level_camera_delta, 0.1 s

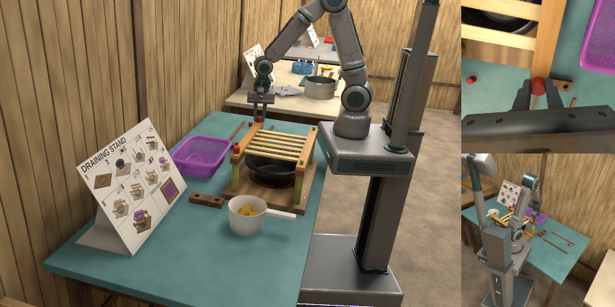R 144 577 1566, 0 100 0, -100 0 5, 23. Base. Camera 771, 2 43 90, 100 -4 0

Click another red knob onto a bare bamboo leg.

R500502500500500500511 B500500500
